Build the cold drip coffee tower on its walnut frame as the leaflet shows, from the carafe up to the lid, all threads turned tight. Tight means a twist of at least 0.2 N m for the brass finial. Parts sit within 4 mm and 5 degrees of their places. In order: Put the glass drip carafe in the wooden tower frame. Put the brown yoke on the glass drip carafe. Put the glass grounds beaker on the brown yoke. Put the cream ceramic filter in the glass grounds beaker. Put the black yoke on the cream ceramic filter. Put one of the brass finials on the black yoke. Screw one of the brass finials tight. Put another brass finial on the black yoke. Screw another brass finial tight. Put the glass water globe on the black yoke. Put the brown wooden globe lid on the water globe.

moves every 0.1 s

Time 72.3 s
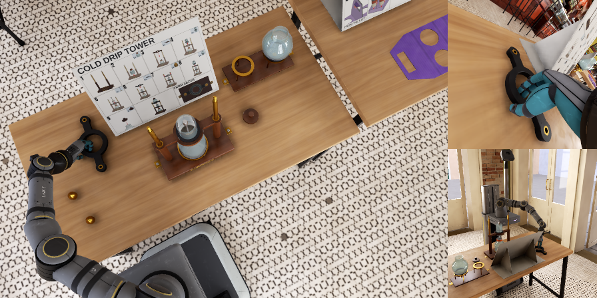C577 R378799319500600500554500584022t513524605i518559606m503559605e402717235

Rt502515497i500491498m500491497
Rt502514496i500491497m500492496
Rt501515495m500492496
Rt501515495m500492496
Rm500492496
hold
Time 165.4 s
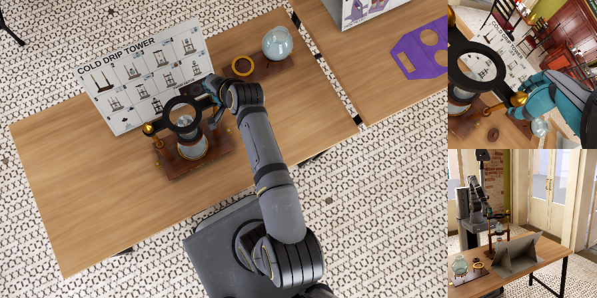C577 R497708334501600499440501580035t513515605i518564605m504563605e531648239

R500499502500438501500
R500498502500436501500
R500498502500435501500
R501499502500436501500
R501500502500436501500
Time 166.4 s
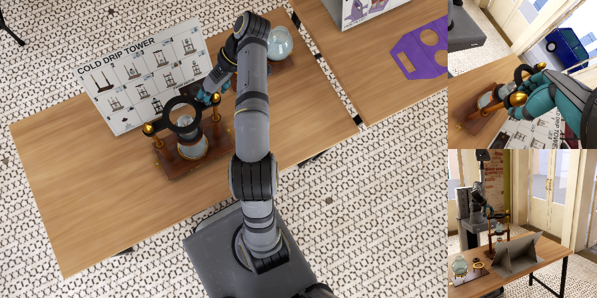C577 R498708335500600500417500443035t513515605i518564605m504563605e517659274

hold
hold
Rt500505500i500495500m500495500
hold
Rt500505500i500495500
Rt500505500i500495500m500495500
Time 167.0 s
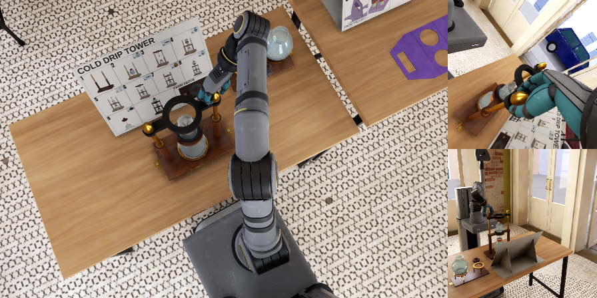C577 R498708335500600500418500443028t513519605i518560605m504559605e517659275

Rt500504500i500495500
R500500501500501500500t500504500i500501500m500498500
Rt500504500i500501500m500501500
R501500501500504500500t500504499i500496499m500498499
R500500500500521500500t501513496i499487497m500494498
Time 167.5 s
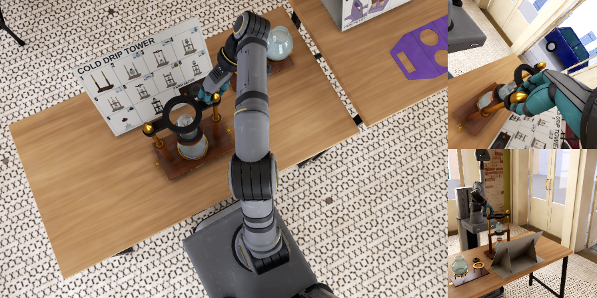C577 R498708335500600500417500444022t513524605i518559606m504558605e517659275

R499499499500541500500t502520493i499482495m500490497
R500499499500556500500t502521492i499482494
R500499499500561500500t503522491
R500499500500563501500t503525490i499482494m501492497
R499499500501563500500t504525490
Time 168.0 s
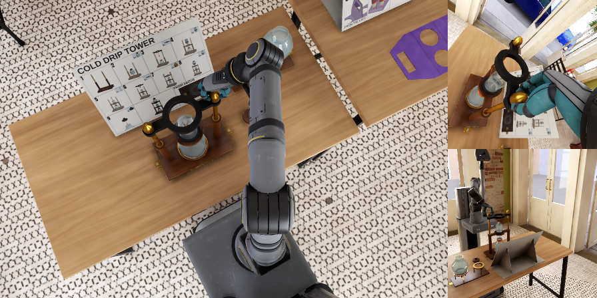C577 R498708335501600500400501507018t512525604i519556605m503555605e523650257

R499499500501563500500
R499499500500562500500i498482493
R499499501501561501500
R498499501501559500500
R498499501501558500500
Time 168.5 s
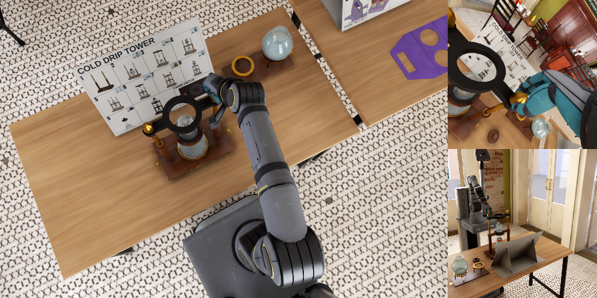C577 R497708335500600499455501589017t511525604i519555605m504555605e531648238

R498499502501557500500
R498499502500559499500t507525490
R498499503500561499500
R499499503500563499500
R499499503501564499500
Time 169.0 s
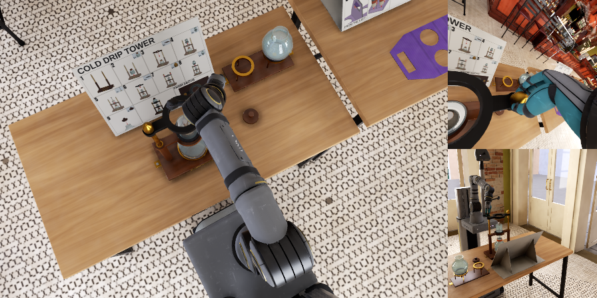C577 R497708335499600499540501591018t511524604i519555605m504555605e525648242

R499499504501564499500
R499499504500564499500
R500499504500564499500t507526489m500492497
R501499504499563499500
R501499503499550499500
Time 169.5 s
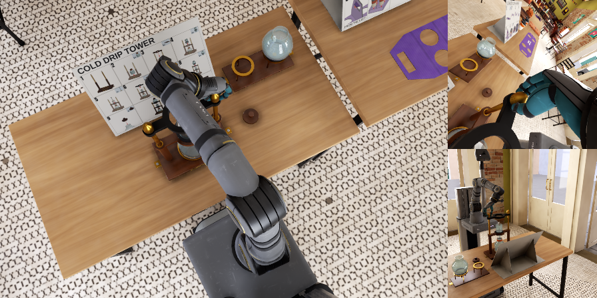C577 R497708335499600500598501520018t511524604i519555605m504555605e516653262

R501499503499530499500
hold
Rt509526489
hold
Rt508525490i498483494
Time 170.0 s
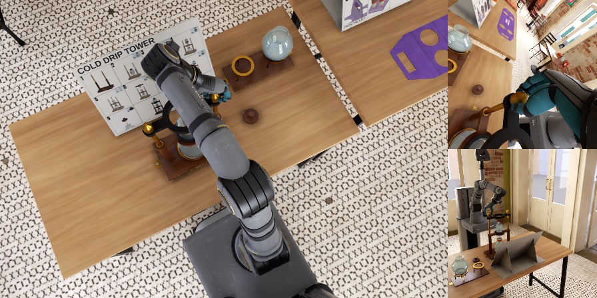C577 R497708335500600500600500494018t512525604i519555605m503555605e513656268

Rt504512497i498492498m500496499
Rt499500500i500499500m500501500
R501499503500487500500t499499500i500501500
R500499502500466500500t500499500i501501500m500502500
R500499501500448500500t501499500i501502500m500502500
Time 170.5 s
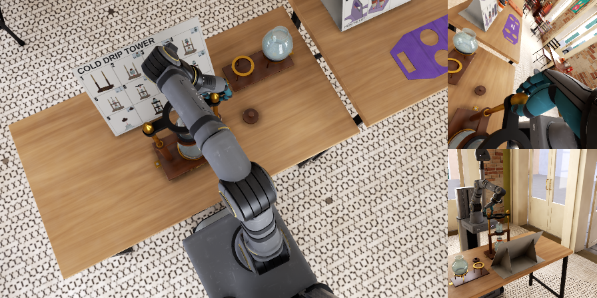C577 R497708336499600500600501508022t510522605i519557606m503557605e514654265

R499499499500439499500t501497500i501503500m500503500
R500500499500437499500t501492500i500506500m500507500
R500500499500437499500t501493500i499505500m500505500
R500499499500437500500t501496500
R501499499500437500500i499501500
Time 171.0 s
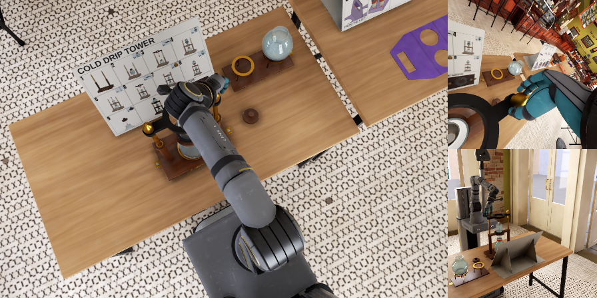C577 R497708335500600499553500585035t512515605i519563606m503564605e524648245

R501499499500438501500
R502499500500440501500i499500500
R502499501501442501500
R502499502501443501500
R502499502500442501500
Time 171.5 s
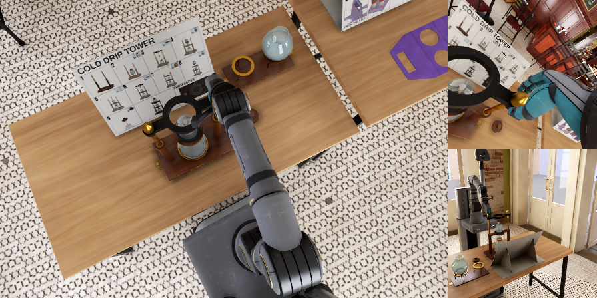C577 R497708334501600500466500594035t512515605i518563606m503564605e530648237

R501499502500440501500
R500499502500438501500
R500499502500436501500
R500499502500436501500
R500499502500436501500
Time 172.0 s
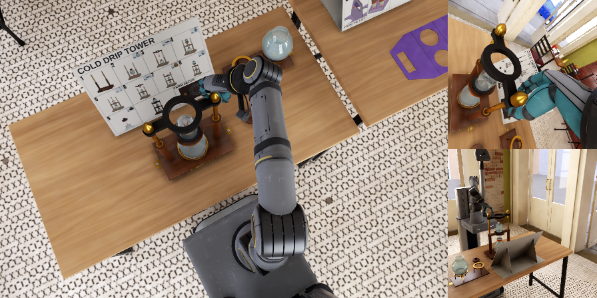C577 R498708335501600500405501531035t512515605i518563606m503564605e525649252

R500499502499436501500
R500500502499436501500
R500500501498442500500
R500501501498461500500
R500500500
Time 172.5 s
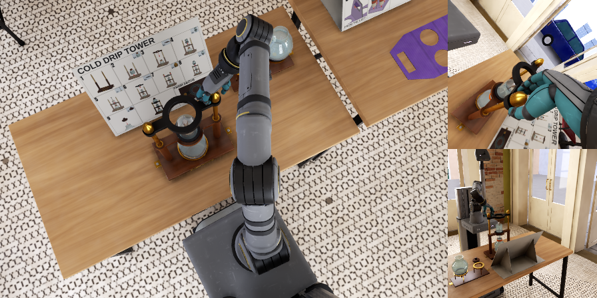C577 R498708335500600501415501447035t512515605i518563606m503564605e517658273

hold
hold
R500500500500500500500
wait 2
Rt500504500i500495500m500496500
Rt500505500i500494500m500495500
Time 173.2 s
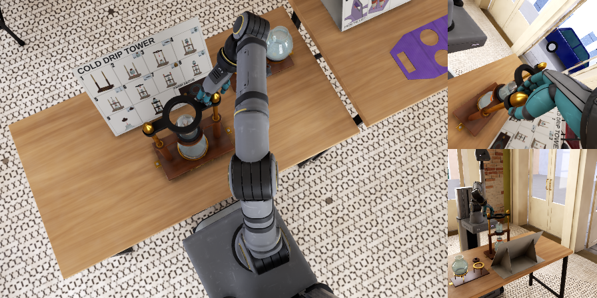C577 R498708335500600500418500443034t512516605i518562606m503563605e517659275

Rt500505500i500494500m500495500
Rt500505500i500494500m500495500
Rt500505500i500498500m500495500
Rt500505500m500494500
Rt500499500m500497500
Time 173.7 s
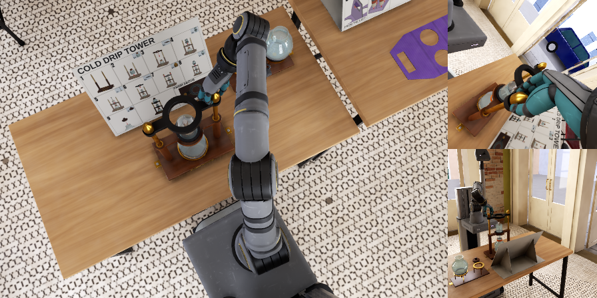C577 R498708335500600500418500443021t512522605i518557606m503556606e517659275

R501500501500504500500t501509497i500490497m500497498
R501500501500521500500t502519494i499484495m501494497
R501500500500541500500t502521493i499484495m501493497
R500499500500556500500t502521492i499483494m501492497
R500499500500562500500t502523491i499482493m500491496
